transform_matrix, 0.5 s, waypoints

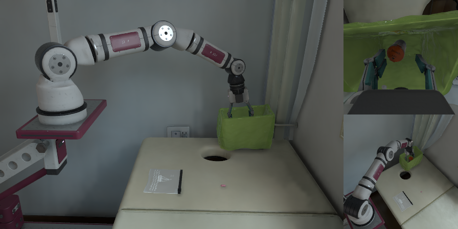R 952 327 119, 17 1 -99, -98 3 -17, 74. Camera 726 -1032 634, -6 94 -34, 100 6 -1
matrix: -0.032 -0.985 0.170 0.952 -0.999 0.034 0.011 0.327 -0.017 -0.169 -0.985 0.119; gripper: 0.074

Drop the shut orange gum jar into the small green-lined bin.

matrix: -0.032 -0.985 0.170 0.935 -0.999 0.034 0.011 0.325 -0.017 -0.169 -0.985 0.217
